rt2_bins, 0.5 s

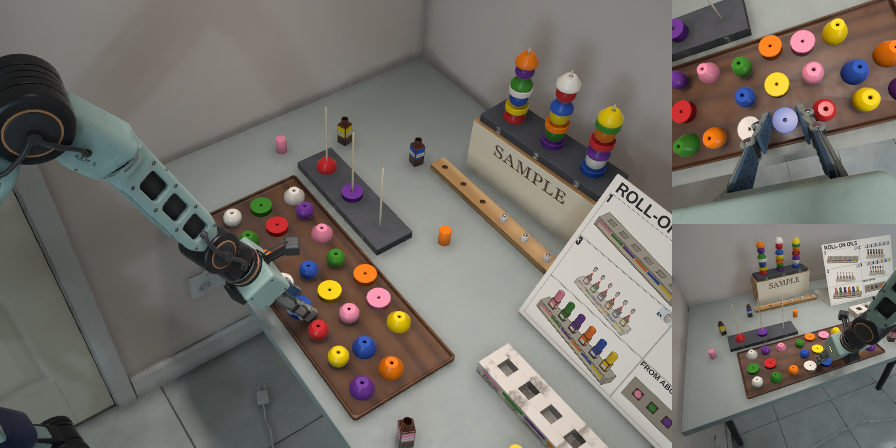R 595 -96 31, 49 -3 -87, -7 -100 0, 43. Camera 197 -749 1091, 39 53 -75, 80 -60 -1

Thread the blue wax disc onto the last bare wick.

0 134 129 160 128 128 128 184
